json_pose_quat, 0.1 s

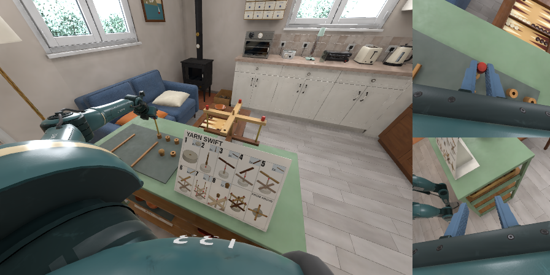R 500 -405 346, 12 73 -68, 99 -16 0, 48. L 523 715 179, 57 29 -77, 43 -90 -3, 17. Base. Head 34 40. Camera 100 47 621, 64 43 -64, 56 -83 0
{"right": {"position": [0.500, -0.405, 0.346], "rotation": [0.261, -0.699, -0.591, -0.306], "gripper": 0.048}, "left": {"position": [0.523, 0.715, 0.179], "rotation": [0.086, -0.918, -0.201, -0.331], "gripper": 0.017}, "base": [0.000, 0.000, 0.000], "head": [0.590, 0.699]}

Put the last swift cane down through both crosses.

{"left": {"position": [0.523, 0.715, 0.180], "gripper": 0.000}, "head": [0.589, 0.699]}
